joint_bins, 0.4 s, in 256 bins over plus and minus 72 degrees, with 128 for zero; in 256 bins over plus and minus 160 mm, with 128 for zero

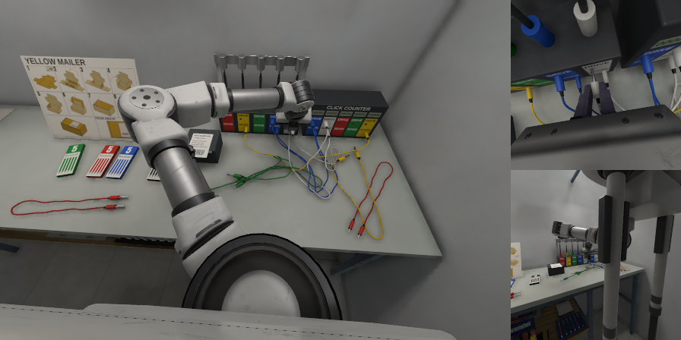R joints -43 102 99 109 109 67 108, 817 -89 87, 48 -1 -88, 0 -100 1, 14. Torso joints 602. Base. Head 4 54. Camera 243 5 584, 59 4 -81, 6 -100 0

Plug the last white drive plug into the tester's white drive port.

132 127 129 119 128 126 133 0 128 128 128 128 128 128
